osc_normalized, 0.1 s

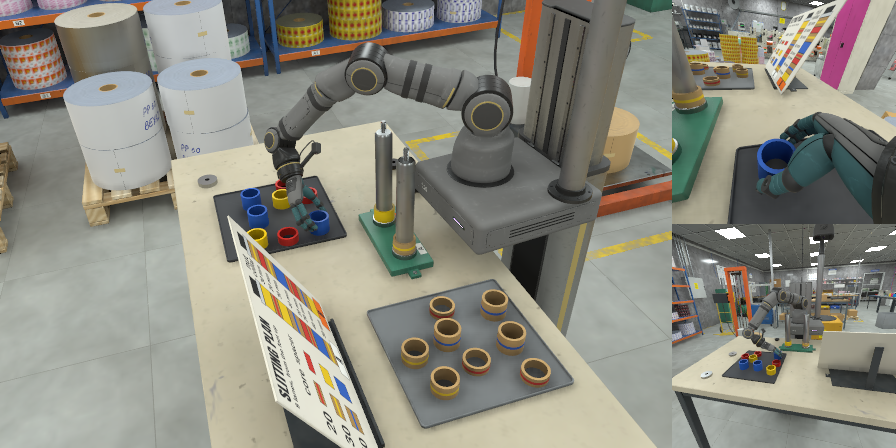R 415 -132 818, -48 39 -78, 64 77 0, 57, tips 13 3 105, 18 74 106, 4 72 105. Base. Camera 740 984 1646, -25 -77 -59, -93 35 -5

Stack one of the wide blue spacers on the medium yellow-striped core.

[0.000, 0.000, 0.000, 0.000, 0.000, 0.000, -0.26, 0.000, 0.010, 0.000, 0.000, 0.000, 0.000, 0.000, -0.008, 0.000, 0.000, 0.000, 0.000]
